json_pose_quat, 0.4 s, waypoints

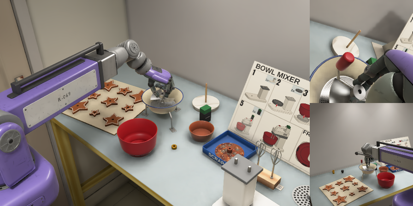R 677 40 976, 3 1 -100, 78 -63 2, 18, tips 15 30 122, 24 62 123, 6 63 123, -8 29 64, -17 31 56. Base. Camera -107 -759 1683, 57 61 -56, 71 -71 -5
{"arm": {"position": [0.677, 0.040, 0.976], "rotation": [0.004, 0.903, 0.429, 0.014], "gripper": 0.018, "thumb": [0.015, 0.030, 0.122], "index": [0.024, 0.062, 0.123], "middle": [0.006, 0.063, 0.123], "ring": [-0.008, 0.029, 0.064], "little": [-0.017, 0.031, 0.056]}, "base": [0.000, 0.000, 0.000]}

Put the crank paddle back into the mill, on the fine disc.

{"arm": {"position": [0.677, 0.041, 0.960], "gripper": 0.002, "thumb": [0.017, 0.041, 0.118], "index": [0.023, 0.056, 0.121], "middle": [0.006, 0.056, 0.120], "ring": [-0.008, 0.029, 0.063], "little": [-0.016, 0.031, 0.057]}}
